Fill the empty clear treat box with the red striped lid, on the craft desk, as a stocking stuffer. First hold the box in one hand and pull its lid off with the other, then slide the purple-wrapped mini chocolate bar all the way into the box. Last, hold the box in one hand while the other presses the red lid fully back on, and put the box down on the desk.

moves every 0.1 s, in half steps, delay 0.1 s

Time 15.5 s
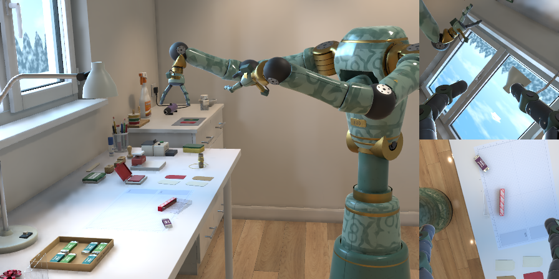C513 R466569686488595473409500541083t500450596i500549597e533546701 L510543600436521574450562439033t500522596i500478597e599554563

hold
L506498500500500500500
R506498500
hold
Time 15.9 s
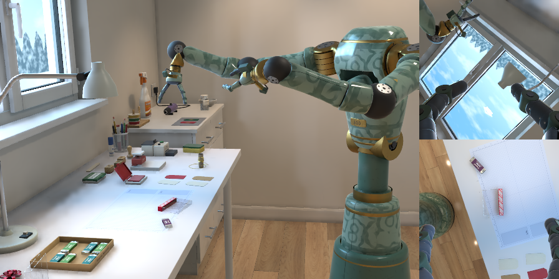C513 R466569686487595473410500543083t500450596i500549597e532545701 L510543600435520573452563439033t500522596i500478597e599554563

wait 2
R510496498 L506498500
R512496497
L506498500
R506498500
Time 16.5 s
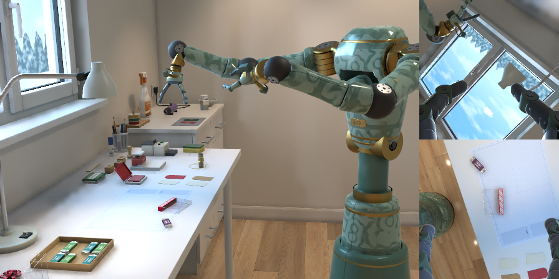C513 R466568686487596473410500543083t500450596i500549597e533546702 L511543600435520573452563439033t500522596i500478597e599554563

hold
hold
R506500498 L504500500
R506506498e497506493 L504506500e497506503
R504514499e496516491 L504514500e496514501
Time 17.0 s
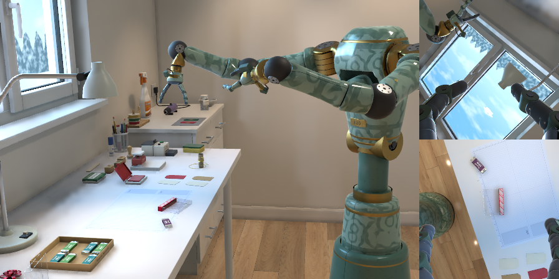C513 R466569686487595473410500543083t500450596i500549597e533546702 L511543600435520573452563439033t500522596i500478597e599554562

R504524500e496528491 L504524499e496524500
R506532500e497536493 L504532499e496530500
R506538498e498540494 L504538499e497534499
R504544499e498546494 L504546500e497540499
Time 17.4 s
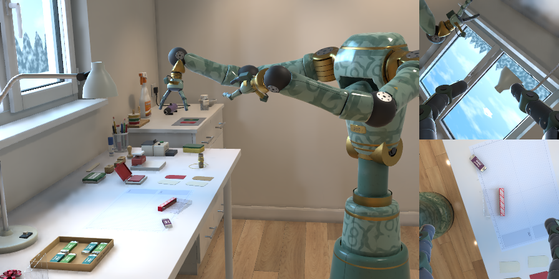C513 R466575686487595473409500543083t500450596i500549597e533552701 L511550600435520573452563439033t500522596i500478597e599559562

R504548500e496550495 L504548500e497544499
R506542500e496546495 L504542499e496542500
R506536500e496542495 L504536499e496538500
R506538498e496540495 L504536500e495538498
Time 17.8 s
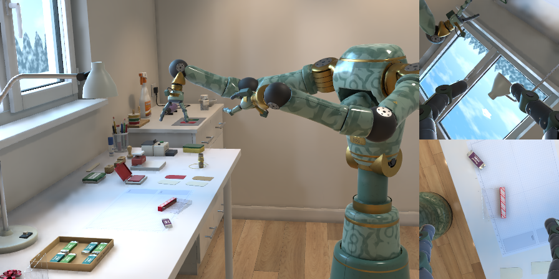C513 R466585686487595473410500543083t500450596i500549597e532563701 L511560600435520573452563439033t500522596i500478597e599568561

R504536499e495540493 L504536500e495538498
R504538500e495542493 L504538500e495540498
R506538500e496542495 L504538500e495540498
R506536500e496540495 L504538499e495538498
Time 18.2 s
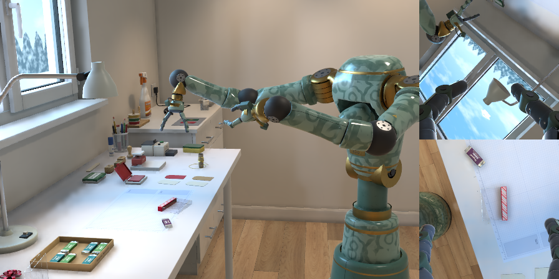C513 R466595686487596473410500543083t500450596i500549597e532575701 L511569600435520573452563439033t500522596i500478597e599579560

R504534499e496538495 L504536499e495538498
R504536499e496540495 L504536499e495538498
R504536500e496540495 L504536500e495538498
R504536500e496540495 L504536500e495538498
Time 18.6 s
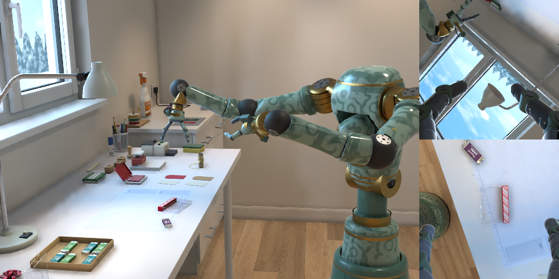C513 R466602686487595473410500543083t500450596i500549597e532581701 L511577600435520573452563439033t500522596i500478597e599585559

R506538498e496540495 L504538500e495540498
R506534498e496538495 L502534499e495536498
R504532500e494536496 L502532499e495536498
R504534500e494538496 L504534500e495538498
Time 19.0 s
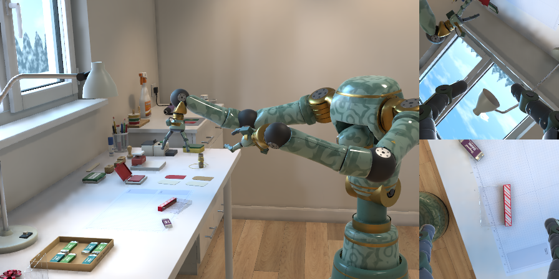C513 R466611686487596473410500543083t500450596i500549597e531593701 L511586600435520573452563439033t500522596i500478597e599595558

R504532499e494538496 L504532500e494536496
R504534499e494540496 L504536500500500500500e494538496
R504538500e494544496 L504540499e494542496
R504540500e496546495 L504540499e494542496
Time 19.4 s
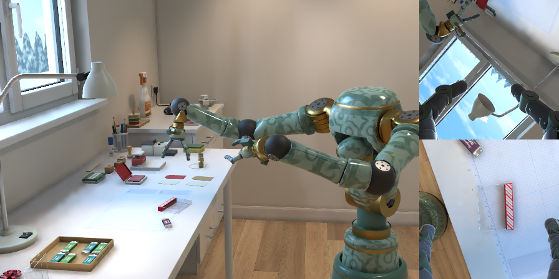C513 R466619686487595473410500543083t500450596i500549597e531602701 L511594600435520573452563439033t500522596i500478597e599603556

R504538499e494544496 L504538500e494540496
R504540499e494544496 L504540500e494542496
R504538500e494544496 L503538501e494540496
R504536500e494544496 L503536501e494540496
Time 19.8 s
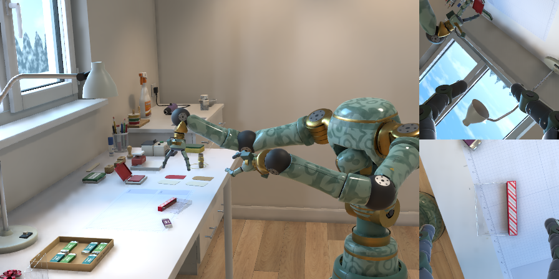C513 R466628686487596473410500543083t500450596i500549597e530612702 L511603600435520573452563439033t500522596i500478597e598612555

R504538499e494544496 L504538500e494542496
R506538498e495544498 L504538499e496542495
R506534500e494544496 L504534499e495538493
R504530500e493542494 L504528500e493534494
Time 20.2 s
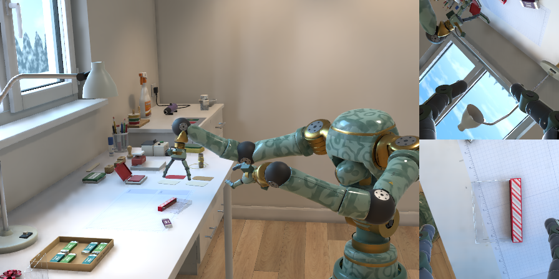C513 R467636686487596473410500543083t500450596i500549597e530622702 L511611600435520573452563439033t500522596i500478597e598620553

R504522499e491534495 L504522500e493528494
R504512499e494522496 L504512500e494518496
Re496508495
R504498500
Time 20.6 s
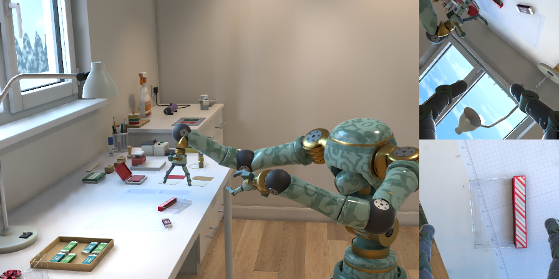C513 R467640686487595473410500543083t500450596i500549597e529627701 L511614600435520573452563439033t500522596i500478597e597624551

hold
hold
hold
E544500
hold
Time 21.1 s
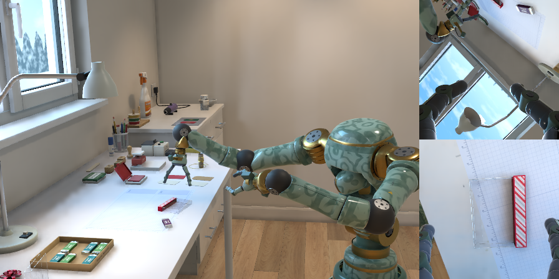C513 R467640686487595473410500543083t500450596i500549597e529627701 L511614600435520573452563439033t500522596i500478597e597624552

hold
hold
hold
hold
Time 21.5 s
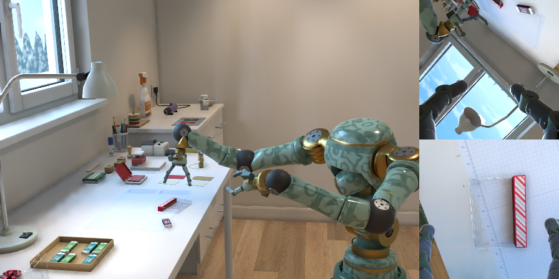C513 R467640686487595473410500543083t500450596i500549597e529627701 L511614600435520573452563439033t500522596i500478597e597624552

R497530507498502500500e506506507
R493558512496502501500e511514512
R493564512497500503500
R496554507497500503500
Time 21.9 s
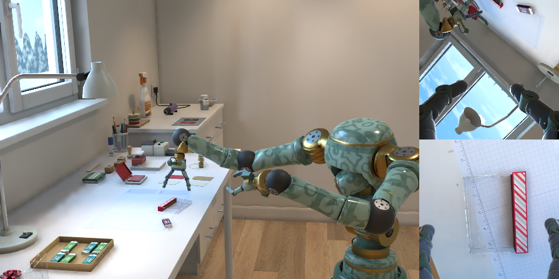C513 R465648688487595472410500543083t500450596i500549597e531630704 L511614600435520573452563439033t500522596i500478597e597624552

R499544502
R502534501
R504526499
R504520499
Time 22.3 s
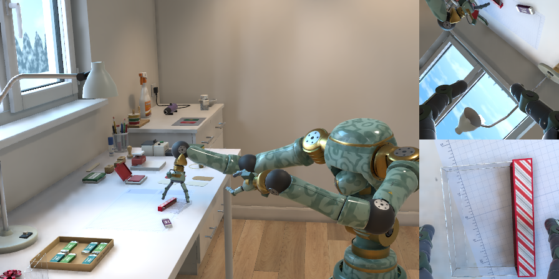C513 R464657688486594470410500543083t500450596i500549597e532633704 L511614600435520573452563439033t500522596i500478597e597624552

R504516499
R504512499t500504500i500494500
Rt500510501i500492501
Rt500508502i500488503
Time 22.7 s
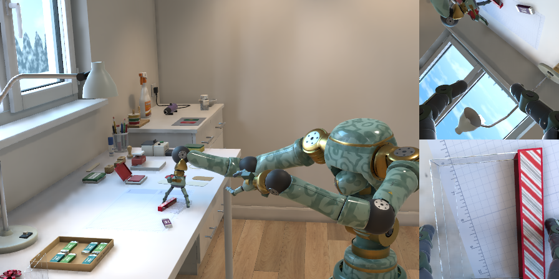C513 R464660688486594470410500543083t500451597i500548597e532634704 L511614600435520573452563439033t500522596i500478597e597624552

Rt500501499i500500499
Rt500507501i500485502
Rt500519502i500469500
Rt500529501i500456495
Rt500529501
R504494499t500530499i500457493
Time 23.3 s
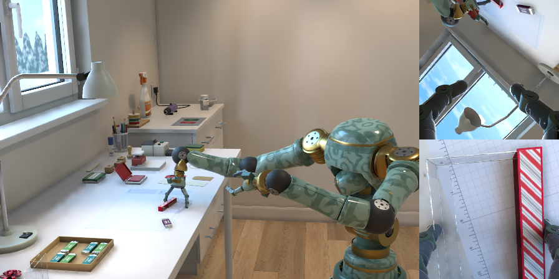C513 R464661688486594470410500543074t500457597i500542598e532634704 L511614600435520573452563439033t500522596i500478597e597624552

R504476499
R503452497500498502500 L502500501
R508428482496488509500 L496502507500498500500
R512416464491478516500 L489504515
